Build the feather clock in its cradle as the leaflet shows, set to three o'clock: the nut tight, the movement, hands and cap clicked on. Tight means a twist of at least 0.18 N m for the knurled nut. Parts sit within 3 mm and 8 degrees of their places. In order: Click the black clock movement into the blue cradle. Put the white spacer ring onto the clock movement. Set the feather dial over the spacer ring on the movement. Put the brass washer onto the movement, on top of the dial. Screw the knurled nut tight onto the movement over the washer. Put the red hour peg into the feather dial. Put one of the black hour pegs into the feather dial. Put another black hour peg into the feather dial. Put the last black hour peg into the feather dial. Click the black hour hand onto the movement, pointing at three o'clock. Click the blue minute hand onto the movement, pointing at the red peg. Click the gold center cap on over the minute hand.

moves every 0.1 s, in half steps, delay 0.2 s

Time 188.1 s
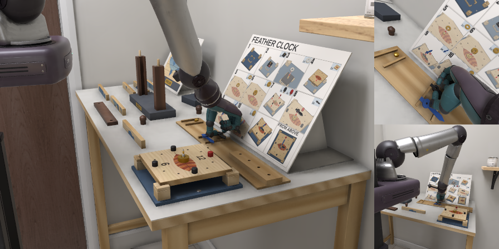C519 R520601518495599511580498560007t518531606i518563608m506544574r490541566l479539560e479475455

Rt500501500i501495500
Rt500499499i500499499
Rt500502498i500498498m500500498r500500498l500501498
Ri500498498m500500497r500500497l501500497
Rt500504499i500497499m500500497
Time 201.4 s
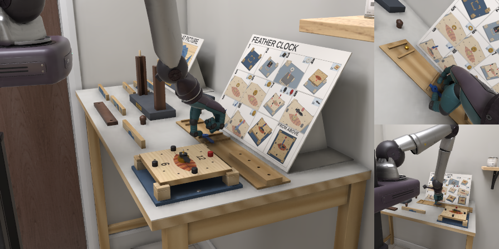C519 R510600513500600500582500557014t517526606i517568608m507543574r490540566l479540559e479466467

hold
Rt500505500i500495500
hold
Ri500495500
Ri500495500
Rt500501500i500495500
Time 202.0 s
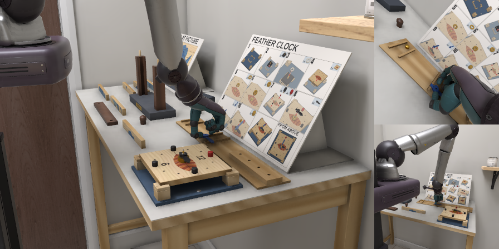C519 R510600514500600500582500557008t517530606i518564608m507543574r490540566l479540559e479466468

Rt500501500i500495500
Rt500503500i501495500
Rt500500499i500499499
Rt501502498i501497498m500500499r500500498l500500499
Rt501503497i501496497m500500497r500500497l500500497
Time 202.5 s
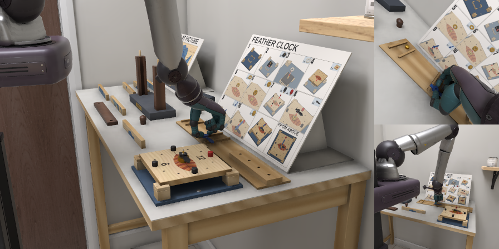C519 R510600514500600500582500557005t517532607i518559609m507543574r490540566l479540559e479466468

Rt501504498
Rt500503499m500500497r500500497
Rt499503499m500500497r500500497l501501498
Rm500500497l501501498
Rm500500497r500500497l501501498
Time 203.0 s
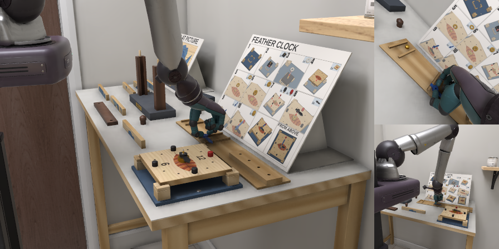C519 R510600514500600500582500557004t518532607i518559608m507544570r490540562l479540556e479466468

Rm500500497r500501497l500500498
hold
R498496499
R498488499t499503498m500501498r500501499l500501499
R498480499
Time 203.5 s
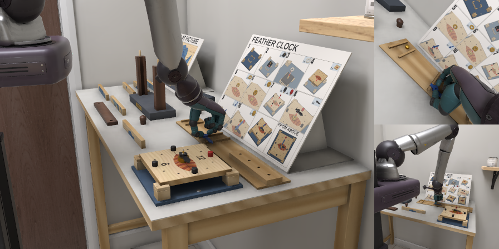C519 R510600514500600500582500557004t518532607i518559608m507544566r490541558l479540553e479466468

R498476501
R499472498499492498500
R498470494501478496500
R496468487500466494500
R491468478500460492500
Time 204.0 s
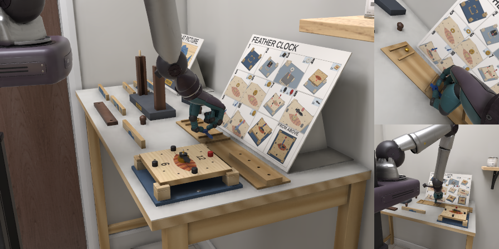C519 R510596514501600500580500560005t518532607i518559608m507545564r490541558l478542552e477462465

R489470470497458488500
R486472467497458488500
R484474461497458488500
R483474457497458488500
R482476451497460488500
